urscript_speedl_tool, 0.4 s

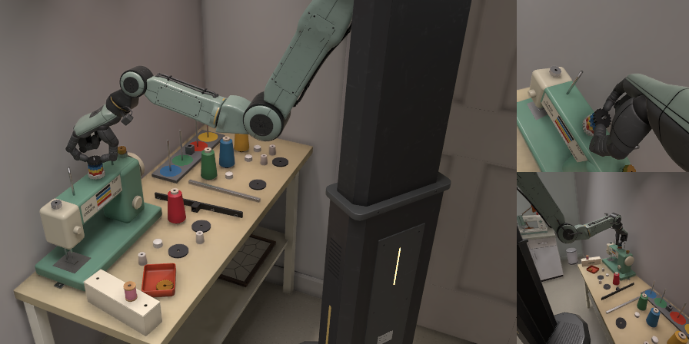R -437 833 1367, -5 100 0, -100 -5 0, 18, tips 23 30 129, 23 81 131, 8 53 76, -14 51 67. Base. Camera 1102, 0 54 84, 100 0 0

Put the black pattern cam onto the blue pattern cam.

speedl(in_tool([0.000, -0.001, 0.016, 0.00, 0.00, 0.00]), a=5)
rq_move(249)
set_thumb([0.000, 0.000, 0.000])
set_index([0.000, 0.000, 0.000])
set_middle([0.000, 0.000, 0.000])
set_ring([0.000, 0.000, 0.000])
set_base([0.000, 0.000, 0.000])
